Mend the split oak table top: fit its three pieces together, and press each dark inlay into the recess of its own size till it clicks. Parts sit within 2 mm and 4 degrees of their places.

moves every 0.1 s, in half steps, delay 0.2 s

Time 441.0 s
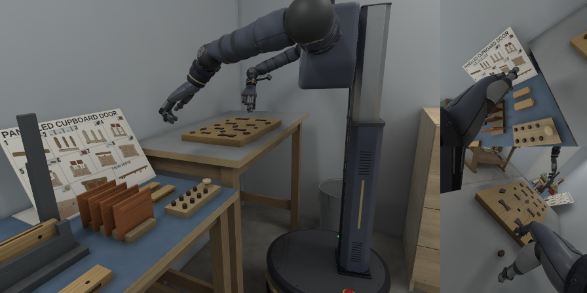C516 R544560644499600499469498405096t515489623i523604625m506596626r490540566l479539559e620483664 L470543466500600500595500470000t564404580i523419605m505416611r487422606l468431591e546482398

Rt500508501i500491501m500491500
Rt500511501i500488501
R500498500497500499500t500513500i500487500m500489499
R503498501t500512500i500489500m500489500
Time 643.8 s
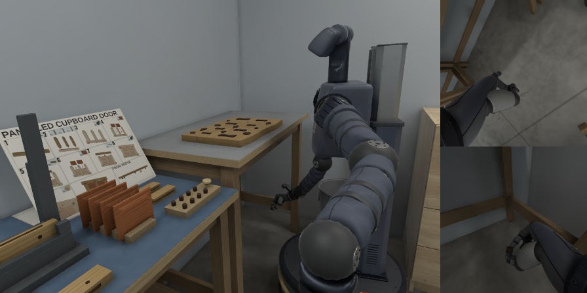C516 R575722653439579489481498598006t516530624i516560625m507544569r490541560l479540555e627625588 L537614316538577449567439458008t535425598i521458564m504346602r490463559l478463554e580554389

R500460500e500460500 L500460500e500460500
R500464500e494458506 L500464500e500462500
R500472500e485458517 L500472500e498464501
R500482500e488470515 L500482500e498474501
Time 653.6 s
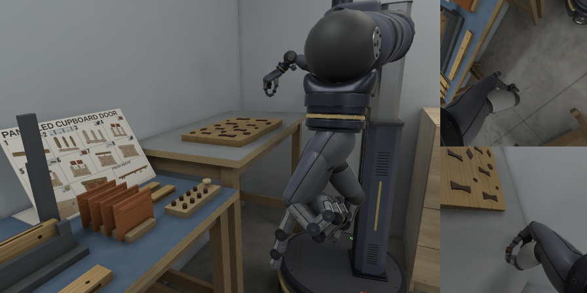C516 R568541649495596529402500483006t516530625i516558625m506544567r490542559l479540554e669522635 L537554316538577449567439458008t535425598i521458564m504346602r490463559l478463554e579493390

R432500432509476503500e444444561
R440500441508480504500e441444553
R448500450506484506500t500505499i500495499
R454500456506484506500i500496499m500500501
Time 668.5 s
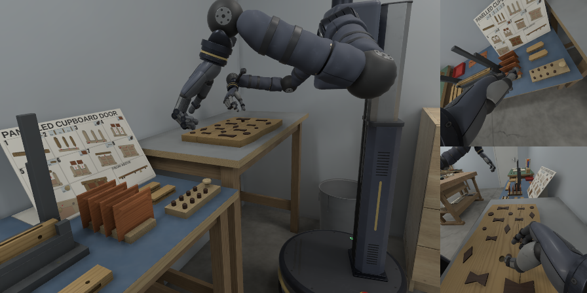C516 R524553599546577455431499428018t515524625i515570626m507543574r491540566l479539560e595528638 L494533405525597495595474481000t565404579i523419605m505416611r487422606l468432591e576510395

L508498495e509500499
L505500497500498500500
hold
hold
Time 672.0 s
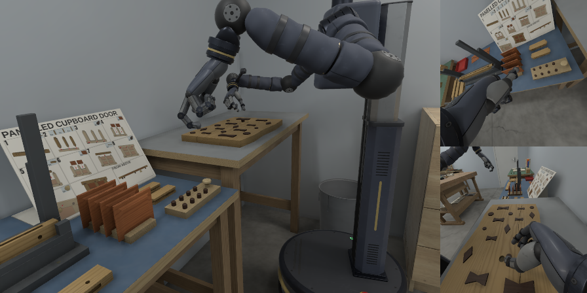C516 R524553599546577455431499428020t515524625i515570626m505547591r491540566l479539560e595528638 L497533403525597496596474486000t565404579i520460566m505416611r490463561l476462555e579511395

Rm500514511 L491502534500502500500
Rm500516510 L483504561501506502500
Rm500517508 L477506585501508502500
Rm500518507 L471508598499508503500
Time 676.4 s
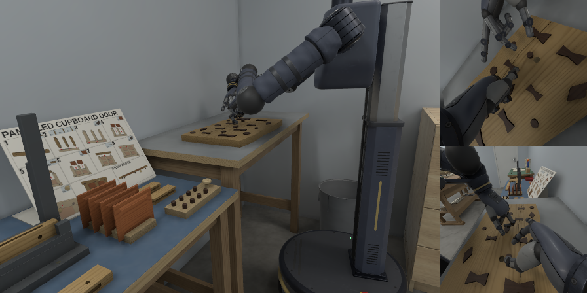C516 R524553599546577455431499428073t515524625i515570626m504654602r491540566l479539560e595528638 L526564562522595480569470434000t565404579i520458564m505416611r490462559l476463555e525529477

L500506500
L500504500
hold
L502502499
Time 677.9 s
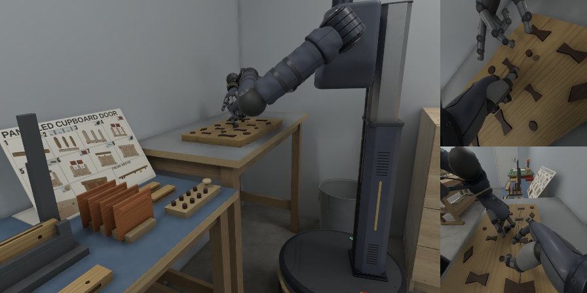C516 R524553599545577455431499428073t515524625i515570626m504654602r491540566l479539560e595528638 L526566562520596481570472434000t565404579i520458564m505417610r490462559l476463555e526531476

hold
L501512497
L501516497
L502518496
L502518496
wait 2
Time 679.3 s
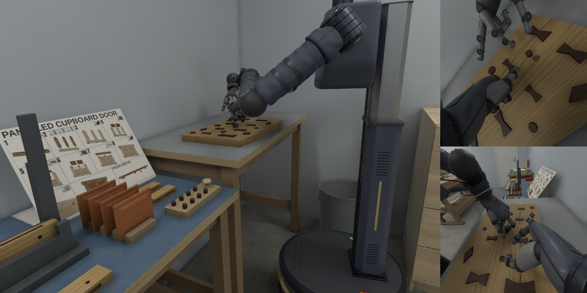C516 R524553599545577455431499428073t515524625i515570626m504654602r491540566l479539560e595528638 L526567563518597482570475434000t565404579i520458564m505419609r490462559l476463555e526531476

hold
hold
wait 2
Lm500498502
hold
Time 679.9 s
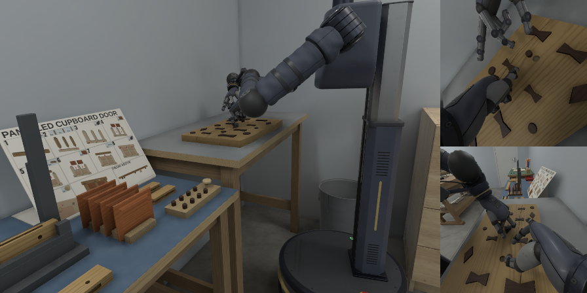C516 R524553599545577455431499428073t515524625i515570626m504654602r491540566l479539560e595528638 L526568563517597483571476433000t565404579i520458564m504419607r490462559l476463555e526531476

hold
L503530493
L503534493
L503536493m500498502
L503538493
hold
Lm501497504
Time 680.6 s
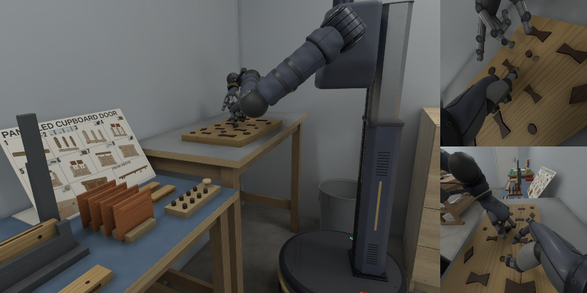C516 R524552599545577455431499428073t515524625i515570626m504654602r491540566l479539560e595528638 L526568563516597484571477433000t565404579i520458564m504420606r490462559l476463555e527532475

hold
hold
Lm500498502
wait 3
L503536491495500492500
L505538489498500497500m500498503
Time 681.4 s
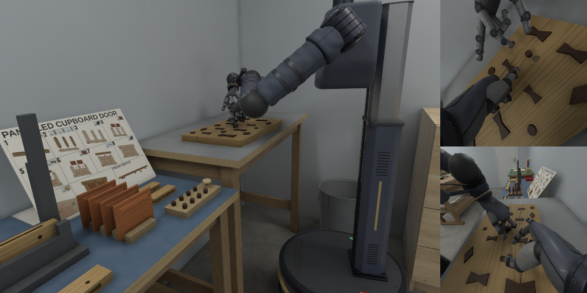C516 R524553599545577455431499428073t515524625i515570626m504654602r491540566l479539560e595528638 L526568563516597484571478433000t565404579i520458564m504421603r490462559l476463555e527532475

L505538489498500497500
L503538491499500496500
L503538491498498494500m500499503
L503536491496498493500
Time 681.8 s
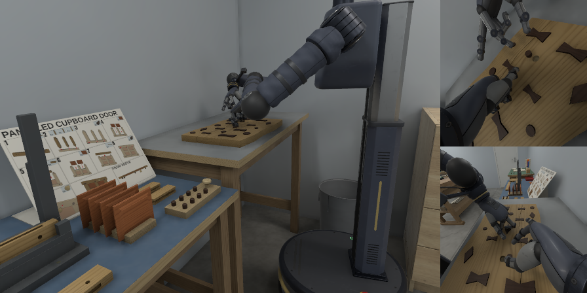C516 R524552599545577455431499428073t515524625i515570626m504654602r491540566l479539560e595528638 L526569563511599489572485432000t565404579i520458564m504420602r490462559l476463555e528533473

L502534492492500491500m500499502
hold
hold
hold
hold
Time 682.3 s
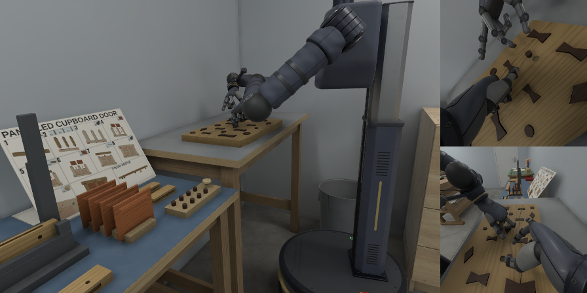C516 R524552599545577455431498428073t515524625i515570626m504654602r491540566l479539560e595528638 L526570563508599492572489431000t565404579i520458564m504419601r490462559l476463555e528534471

L501522494488498486500m500500502
L501512494485498484500
L499506496482500480500
L498498497485500481500
L499494496487500484500m500500502
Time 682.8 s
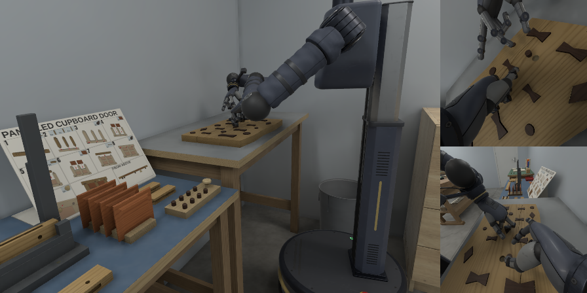C516 R524553599545577455431499428073t515524625i515570626m504654602r491540566l479539560e595528638 L526569563512599488572483432000t565404579i520458564m504419601r490462559l476463555e528534472

L498490497488500486500
L499492498
L500494500
hold
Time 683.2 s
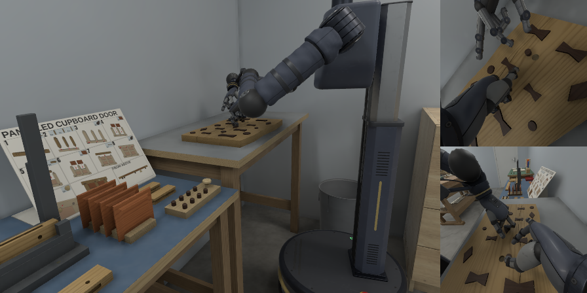C516 R524553599546577455431499428073t515524625i515570626m504654602r491540566l479539560e595528638 L526567562521596481569472434000t565404579i520458564m504419603r490462559l476463555e526532476

L500498500
hold
hold
hold
L500498500
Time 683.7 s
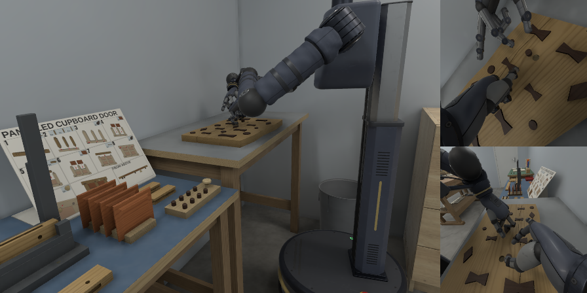C516 R524553599546577455431499428073t515524625i515570626m504654602r491540566l479539560e595528638 L526566562522596480569471434000t565404579i520458564m504419603r490462559l476463555e526531476

Le494492502
L500498500
hold
hold
hold
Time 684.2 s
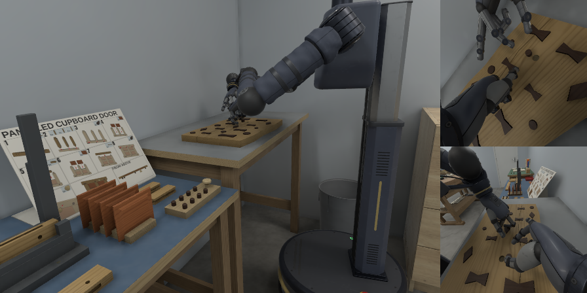C516 R524553599546577455431499428073t515524625i515570626m504654602r491540566l479539560e595528638 L526566562522596480569471434000t565404579i520458564m504419603r490462559l476463555e525530476

hold
L500498500496500498500
L498496501494500494500
L499496503494500494500
L498498501494500494500
L500498500
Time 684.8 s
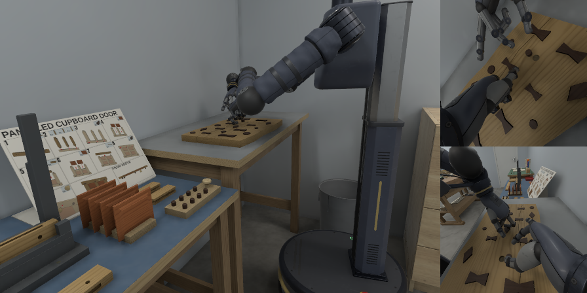C516 R524553599546577455431499428073t515524625i515570626m504654602r491540566l479539560e595528638 L526565562523595478569468435000t565404579i520458564m504419603r490462559l476463555e525529478

hold
hold
hold
hold
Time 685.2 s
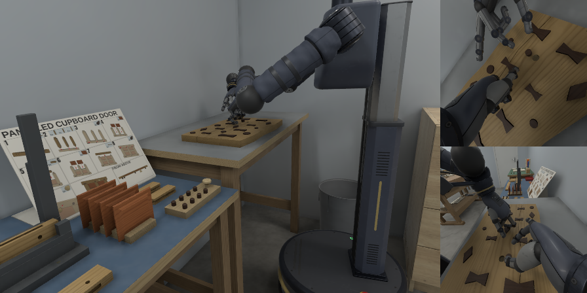C516 R524553599546577455431499428073t515524625i515570626m504654602r491540566l479539560e595528638 L526565562526593476568465436000t565404579i520458564m504419603r490462559l476463555e525529479

L508478504e491486508
L519458511e480466518
L546464530502500503500e490474535
L572480548505500504500e499482553
L586490554505500504500e504482564
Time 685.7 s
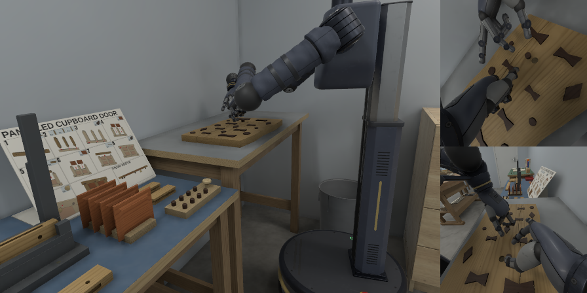C516 R524553599546577455431499428073t515524625i515570626m504654602r491540566l479539560e595528638 L528560563526594476568465436000t565404579i520458564m504419603r490462559l476463555e523525481

L582494552503500505500e514492565
L562496540503500505500e518500553
L541498526e509492535
L519498511e501490516
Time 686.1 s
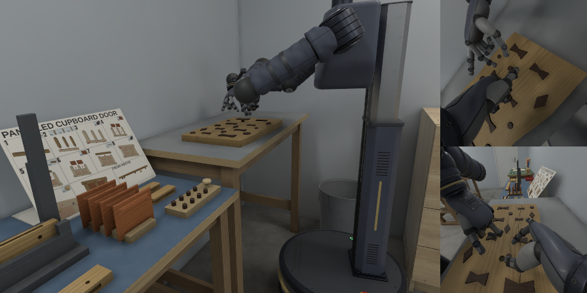C516 R524553600546577455431499428073t515524625i515570626m504654602r491540566l479539560e595528638 L545557575522595479569469435000t565404579i520458564m504419603r490462559l476463555e524522494

L507500503502500499500e499496503
hold
hold
Li501496508m501514494r499497509l498497506
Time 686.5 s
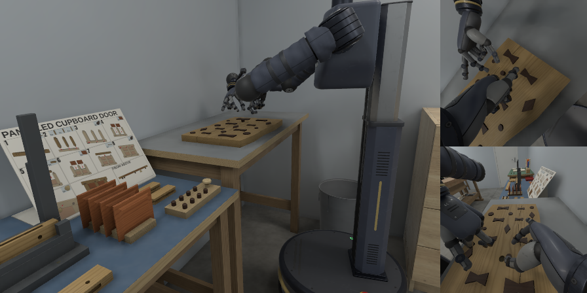C516 R524553599546577455431499428073t515524625i515570626m504654602r491540566l479539560e595528638 L550557578521596480569471434000t565404579i520458564m504419603r490462559l476463555e525521499

Li502482529m501506504r498484531l495488523
Li502468538m501493510r497461545l493471534
Li501471528
Ll497481512
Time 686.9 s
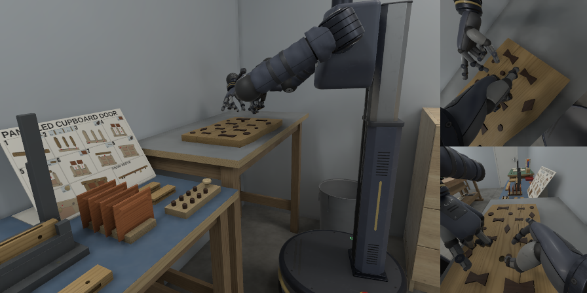C516 R524553599546577455431499428073t515524625i515570626m504654602r491540566l479539560e595528638 L550557578521596480569471434000t565404579i521454576m505428601r489459572l474460564e525521499

Li501491503r499491502l499493503
Li501494501l500497501
hold
hold
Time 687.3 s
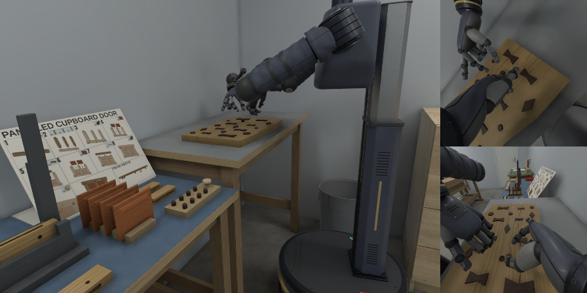C516 R524553599546577455431499428073t515524625i515570626m504654602r491540566l479539560e595528638 L550557578522596480569471434000t565404579i523424604m505416611r487423606l468433591e525521499

Li499509505r500509505l498506503
Li500509505r499509505l498509503
Li500514496r500516494l500513494
Li500516492r501517492l503513493
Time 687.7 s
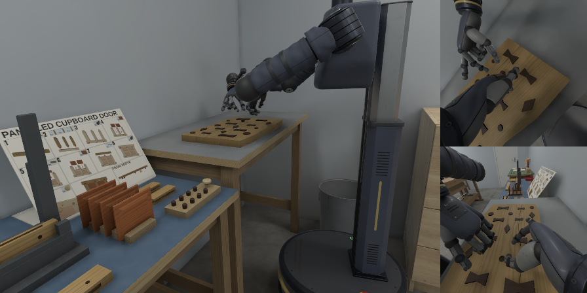C516 R524553599546577455431499428073t515524625i515570626m504654602r491540566l479539560e595528638 L550557578522596480569471434000t565404579i523422606m505416611r487424607l468433592e525521499

Li499515491r502515491l504511492
Li498513490r502513489l504509491
Li498511489r502512488l503508490
Li499510488r502510488l503507490
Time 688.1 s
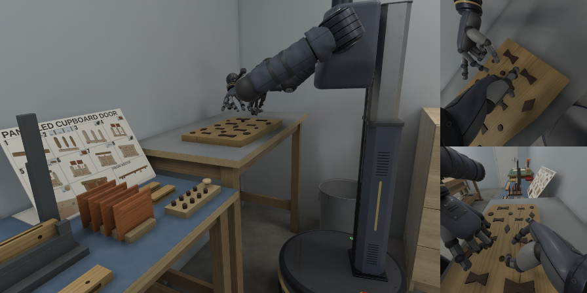C516 R524553599546577455431499428073t515524625i515570626m504654602r491540566l479539560e595528638 L550557578522596480569471434000t565404579i523442601m505416611r487444602l470449586e525521499

Li499508488r501508487l502505490
Li499507488r501507487l502504489
Li500505487r500505487l502503490
Li500504487r500504487l501502490
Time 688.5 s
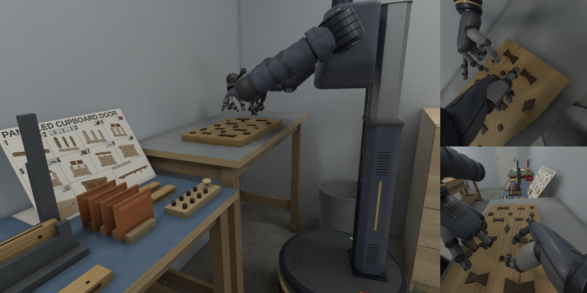C516 R524553599546577455431499428073t515524625i515570626m504654602r491540566l479539560e595528638 L550557578522596480569471434000t565404579i521455586m505416611r490458585l474459573e525521499

Rt500504500i505498500 Li500502489r500502487l501501491
Ri506497500 Li500499492r500501488l501501492
Li500497494r500498491l501501495
hold
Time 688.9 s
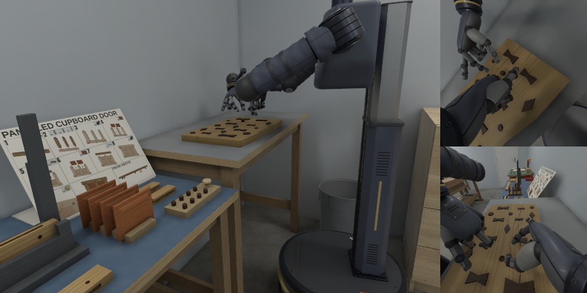C516 R524553599546577455431499428072t515525625i516570626m504654602r491540566l479539560e595528638 L550557578522596480569471434000t565404579i520461569m505416611r490464568l475462559e525521499

Li500499499r500499498
hold
hold
hold
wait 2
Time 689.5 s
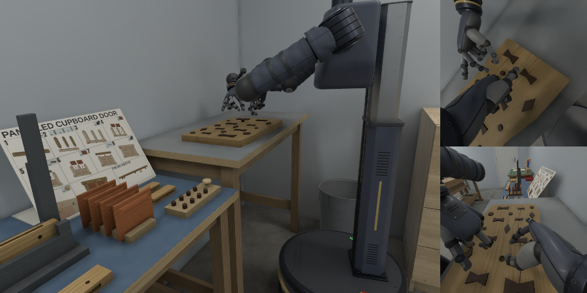C516 R524553599546577455431499428068t515528625i521568626m504654602r491540566l479539560e595528638 L550557578522596480569471434000t565404579i520458564m505416611r490462559l476463555e525521499

Rt508494500i500505499
hold
Rt506495500
hold
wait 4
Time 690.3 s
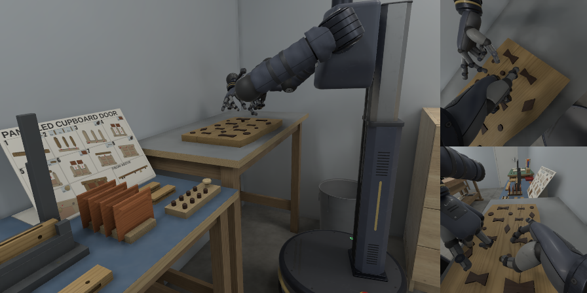C516 R524553599546577455431499428076t523522625i521572625m504654602r491540566l479539560e595528638 L550557578522596480569471434000t565404579i520458564m505416611r490462559l476463555e525521499

hold
R502518496m500501499
R504534495
R504540495m500501499
R504540495502500499500m500501499
R504536495
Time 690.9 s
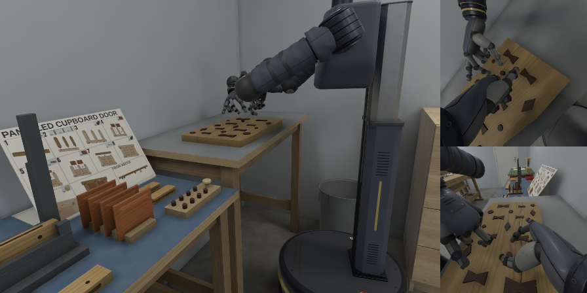C516 R524558599546577455431499428077t523522625i521572625m504655601r491540566l479539560e595529638 L550557578522596480569471434000t565404579i520458564m505416611r490462559l476463555e525521499

R502526499m500501499
R500518500t500499500
R500514500m500501499
R502510499
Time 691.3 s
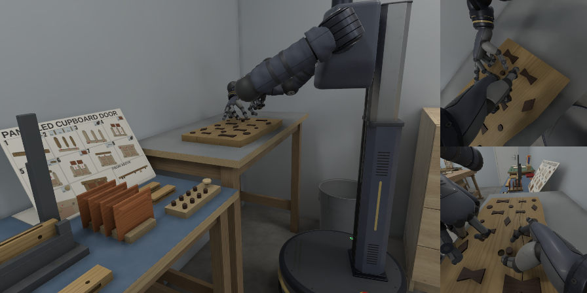C516 R525565598546577455431499428077t523522625i521572625m504656600r491540566l479539560e596532636 L550557578521596480569471434000t565404579i520458564m505416611r490462559l476463555e525521499

Rm500501499
L500498500
R500500500m500501499
hold
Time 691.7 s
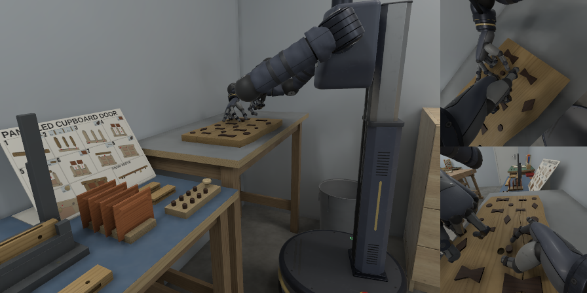C516 R525566598546577455431499428079t523521625i521572625m504656599r491540566l479539560e596532636 L550557578522596480569471434000t565404579i520458564m505416611r490462559l476463555e525521499

Rm500501499
hold
R499500498498502501500
R500500500497502502500
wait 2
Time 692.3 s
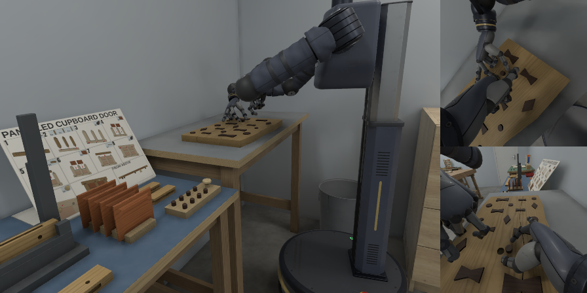C516 R525566598545577455430499428079t523521625i521572625m504658597r491540566l479539560e596532636 L550557578522596480569471434000t565404579i520458564m505416611r490462559l476463555e525521499

hold
Rt499502500i501499500
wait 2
Rt499502500i500499500
Rt500502500
Ri500499500
Ri500499500
Rt500501500i500499500
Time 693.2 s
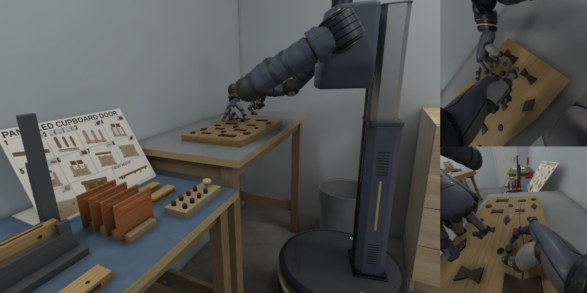C516 R525566598545576454430498429075t522524625i522570625m504658597r491540566l479539560e597533636 L550557578522596480569471434000t565404579i520458564m505416611r490462559l476463555e525521499

Ri500499500
Rt500502500i500499500
Ri500499500
Rt500502500i500499500
Rt500503500i500499500
R501500497i500499500
Rt501503500i500499500
R502502499t501504499i500499500
Rt501504499i500499500
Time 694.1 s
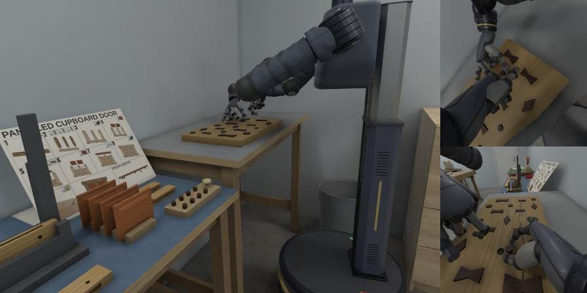C516 R525566598545576454430498429069t522528625i521568625m504658597r491540566l479539560e597533636 L550557578522596480569471434000t565404579i520458564m505416611r490462559l476463555e525521499

Ri500499500m500500501
Rt500502499i500499500
Rt500502500i500499500m500500499
Ri500499500m500501499
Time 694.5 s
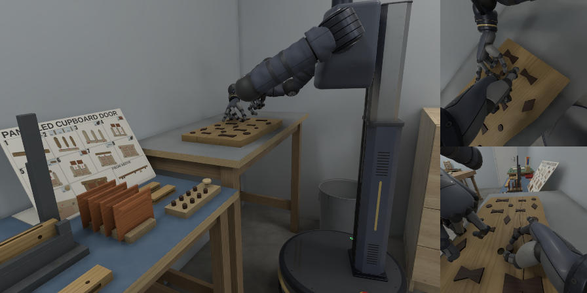C516 R525567598545576454430498429065t523532624i521567625m504657597r491540566l479539560e597533635 L550557578522596480569471434000t565404579i520458564m505416611r490462559l476463555e525521499

Rt500501500i500499500m500501499
Ri500499500m500501499
Rt500499500i500499500m500501499
Rt500499500
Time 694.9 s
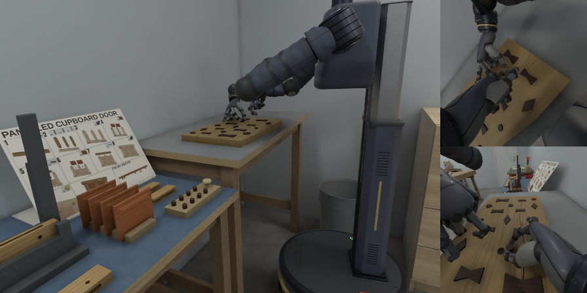C516 R525567598545576454430498429062t523534624i521566625m504657598r491540566l479539560e597533635 L550557578522596480569471434000t565404579i520458564m505416611r490462559l476463555e525521499

Ri500499500m500501499
Ri500499500
Rt500501500i500499500
Ri500499500
Ri500499500
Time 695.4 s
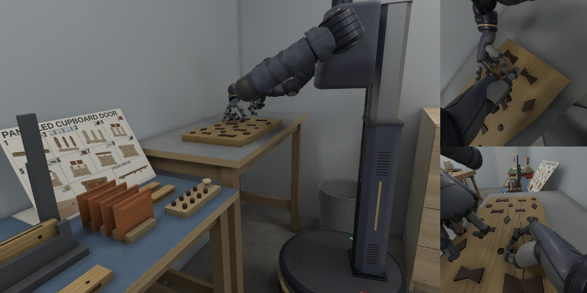C516 R525567598545576454430498429063t523533624i521565625m504657597r491540566l479539560e597533635 L550557578522596480569471434000t565404579i520458564m505416611r490462559l476463555e525521499

Rt501500500
Rt500498500
hold
Rt500499500
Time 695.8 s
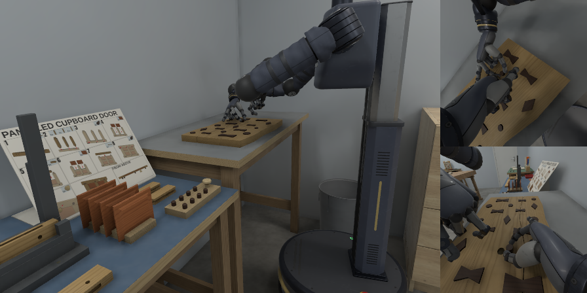C516 R525567598545576454430498429063t523533624i521565625m504658597r491540566l479539560e597533635 L550557578522596480569471434000t565404579i520458564m505416611r490462559l476463555e525521499

Rt500501500i500499500
Rt500502500
Ri500499500
hold
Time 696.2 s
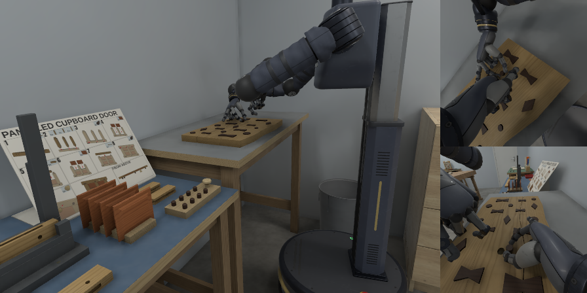C516 R525567598545576454430498429064t523532624i521564625m504658597r491540566l479539560e597533635 L550557578522596480569471434000t565404579i520458564m505416611r490462559l476463555e525521499

Rt500498500
Rt501503499
Rt501504499
Ri500499500
Rt501504499
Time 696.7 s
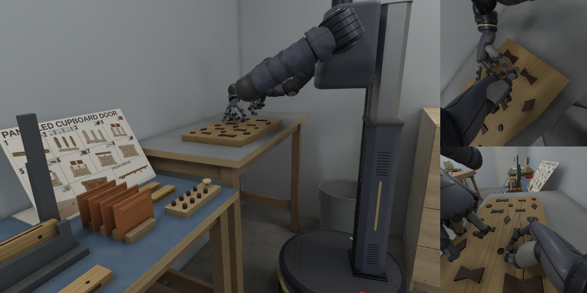C516 R525567598545576454430498429063t523532624i521564625m504658597r491540566l479539560e597533635 L550557578522596480569471434000t565404579i520458564m505416611r490462559l476463555e525521499

Rt501504499
hold
hold
hold
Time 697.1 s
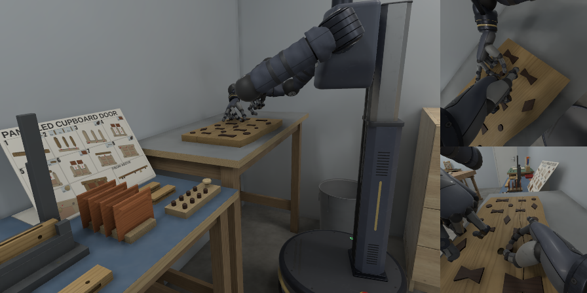C516 R525567598545576454430498429061t525535623i522565626m504658597r491540566l479539560e597533635 L550557578522596480569471434000t565404579i520458564m505416611r490462559l476463555e525521499

Rt499503500
hold
hold
R500498500499502503500
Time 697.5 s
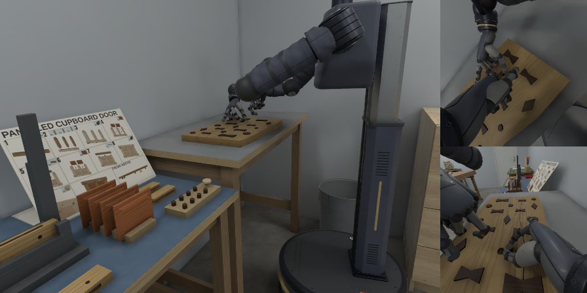C516 R525567598545576454430498429061t525535624i522565626m504658597r491540566l479539560e597533635 L550557578522596480569471434000t565404579i520458564m505416611r490462559l476463555e525521499

R502496499498504504500
R504494499493506504500
R507494500492508505500
R513496498491510508500 L500500500
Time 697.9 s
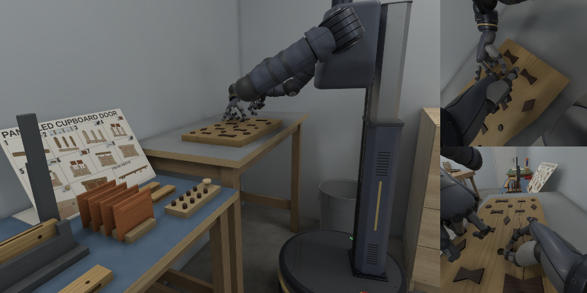C516 R525566598543577453429496429061t524535624i522565626m504658597r491540566l479539560e598533636 L550557578522596480569471434000t565404579i520458564m505416611r490462559l476463555e525521499

R518500498491512508500
R521502496491510508500
R521502496493508507500
R516504495
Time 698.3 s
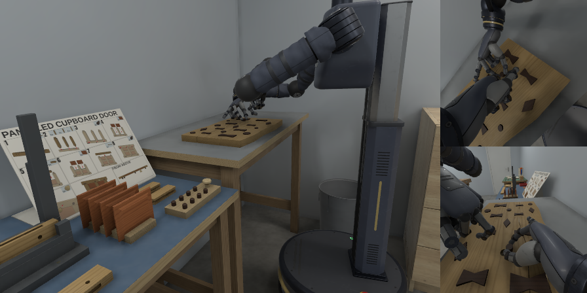C516 R527566597535576445425488435061t524535624i522565626m504658597r491540566l479539560e605535637 L550557578522596480569471434000t565404579i520458564m505416611r490462559l476463555e525521499

R509504496
R504504499
hold
hold
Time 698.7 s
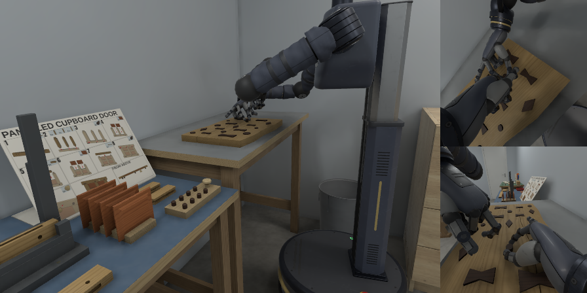C516 R531566596531575441423483439061t524535624i522565626m504658597r491540566l479539560e611537637 L550557578522596480569471434000t565404579i520458564m505416611r490462559l476463555e525521499

hold
R499500498502496496500
R498498497506492494500
R498498497507492493500
